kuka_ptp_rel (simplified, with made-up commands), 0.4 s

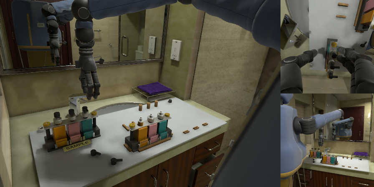R joints 110 31 -117 91 -74 18 -20, 838 -201 1024, -3 0 -100, -98 20 3, 61, tips 0 -43 177, 15 41 178, -15 41 178. Torso joints 732. Base. Camera 133 241 1348, 61 -70 -37, -74 -67 6

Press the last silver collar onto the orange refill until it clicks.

PTP_REL {A1 -3.74, A2 -10.36, A3 1.38, A4 -14.26, A5 -0.83, A6 2.13, A7 3.46}
GRIP(61.3)
